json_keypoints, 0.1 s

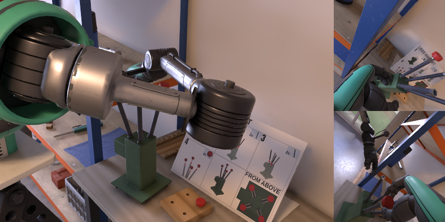R 415 -22 393, 19 18 -97, 29 93 23, 25, tips 15 26 124, 24 66 125, 7 67 125, -10 43 56, -22 41 51. L 392 160 300, 13 -94 -33, -79 -30 54, 44, tips 14 -17 124, 24 -76 125, 6 -76 125, -10 -40 66, -22 -39 59. Base. Camera -284 -741 897, 66 58 -48, 66 -75 1
{"right": {"points": [392.0, -43.4, 509.2, 408.3, -43.0, 388.1, 421.4, -0.9, 398.5], "thumb": [14.6, 25.9, 124.2], "index": [23.8, 65.5, 125.2], "middle": [6.5, 66.9, 125.3], "ring": [-10.1, 42.6, 56.5], "little": [-21.7, 41.4, 51.3]}, "left": {"points": [376.5, 271.9, 339.1, 366.8, 150.0, 317.2, 417.3, 169.1, 282.6], "thumb": [14.5, -17.0, 124.0], "index": [23.7, -76.2, 125.3], "middle": [6.4, -76.1, 125.0], "ring": [-9.8, -40.2, 65.7], "little": [-21.7, -39.1, 59.3]}, "base": [0.0, 0.0, 0.000]}

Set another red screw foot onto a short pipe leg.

{"right": {"points": [392.5, -43.2, 507.4, 410.8, -35.8, 388.0, 419.4, -7.9, 394.9], "thumb": [14.8, 29.1, 123.8], "index": [23.7, 64.2, 124.8], "middle": [6.5, 65.0, 124.9], "ring": [-10.2, 42.3, 57.3], "little": [-21.0, 41.0, 51.8]}, "left": {"points": [377.0, 272.1, 338.9, 367.4, 150.2, 316.9, 417.7, 169.2, 282.4], "thumb": [14.6, -16.8, 124.0], "ring": [-9.9, -40.4, 65.3], "little": [-21.5, -39.1, 59.3]}}
